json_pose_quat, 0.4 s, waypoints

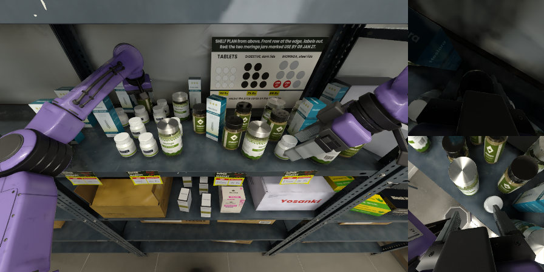R 385 -237 1313, 35 37 -86, 75 -66 2, 76. L 711 271 1283, 47 17 -87, 34 -94 0, 59. Base. Head 0 40. Camera 135 0 1551, 77 0 -64, 0 -100 0
{"right": {"position": [0.385, -0.237, 1.313], "rotation": [0.100, -0.877, -0.402, -0.244], "gripper": 0.076}, "left": {"position": [0.711, 0.271, 1.283], "rotation": [0.046, -0.951, -0.169, -0.255], "gripper": 0.059}, "base": [0.000, 0.000, 0.000], "head": [0.000, 0.698]}

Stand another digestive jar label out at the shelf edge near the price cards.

{"right": {"position": [0.330, -0.334, 1.306], "rotation": [0.091, -0.904, -0.332, -0.254]}, "left": {"position": [0.711, 0.271, 1.289], "rotation": [0.048, -0.950, -0.173, -0.255], "gripper": 0.053}}
